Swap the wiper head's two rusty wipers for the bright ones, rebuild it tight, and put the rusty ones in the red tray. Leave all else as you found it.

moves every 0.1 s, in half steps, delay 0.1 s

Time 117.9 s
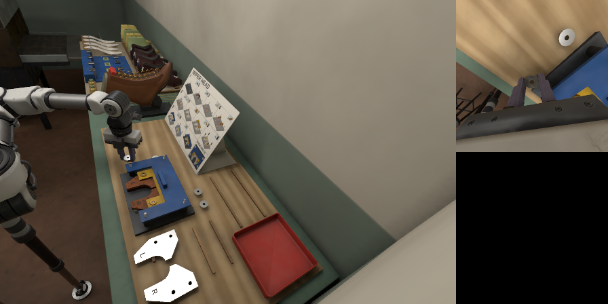C541 R424648394500600500599500485027e335604394

R500534500500528500500
R500518500500514500500e498520501
R500506500500506500517
hold
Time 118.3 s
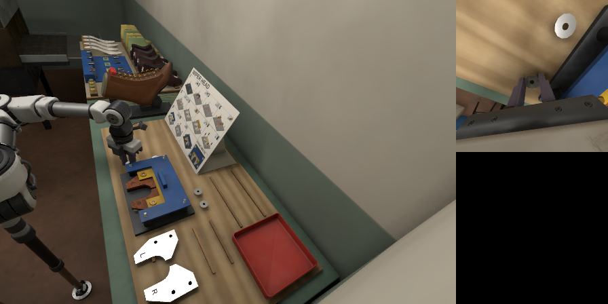C541 R424656394500600500594500465027e334610394

hold
hold
hold
hold
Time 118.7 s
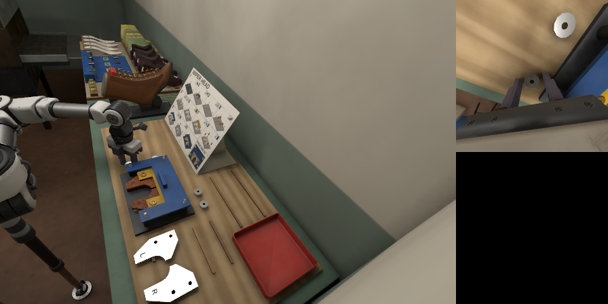C541 R424656394500600500593500464044e334610394

R500476500
R500450500e500448496
R500424500500508500500e503422492
R504412498500524500486e507422492
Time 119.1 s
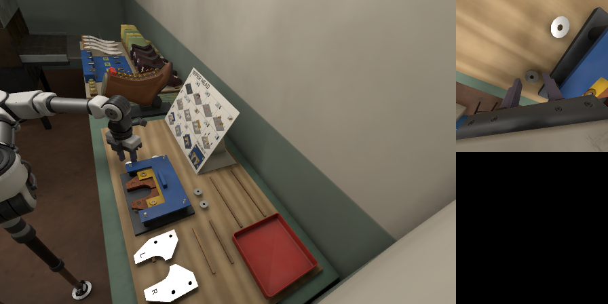C541 R424649394500600500593500463044e334606394

R520412487500558500500e522428500
R539424475500590500500e543444514
R555448463500608500500e558454522
R565474455500610500500e571480533
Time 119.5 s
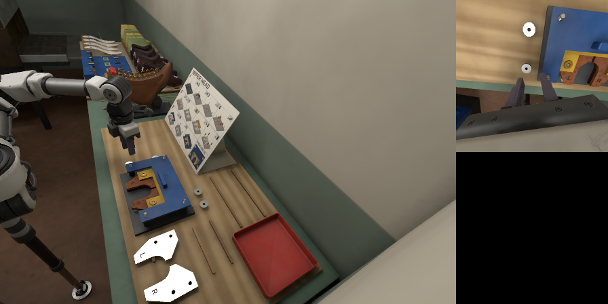C541 R429632390500600500567500425030e339591394

R568494454500610500500
R568502454498612501500e581498535
R567508454498612501500e580496529
R566510453500610500500
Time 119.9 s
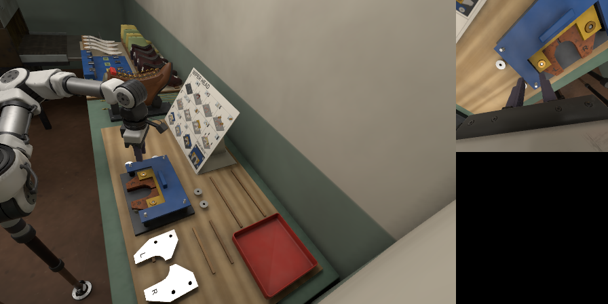C541 R443631381499600500494500400030e355589401

R569514451499608498500e592520527
R570514453500604500500e587496516
R563512456500590500500e583494509
R554508461500570500500e572502508
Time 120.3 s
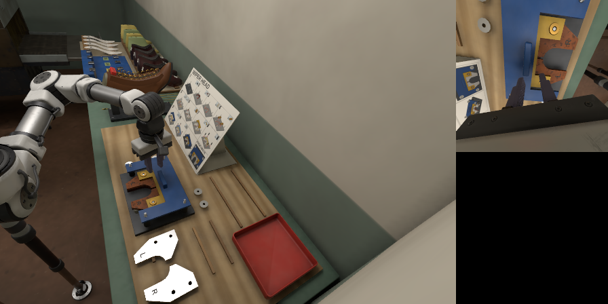C541 R457633371499600500428499431030e373590406

R533506476499540498500
R512502494499516498500
R500500500
hold
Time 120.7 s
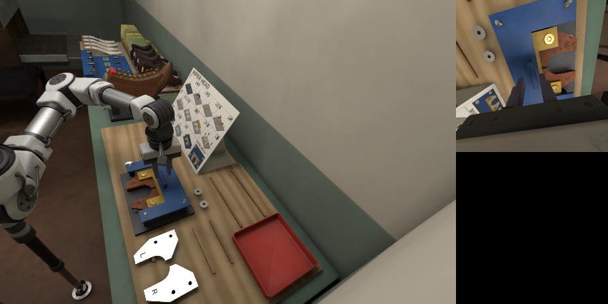C541 R462634367500600500412500452030e383590407

R500502500
R498516501
R496530500
R495538498
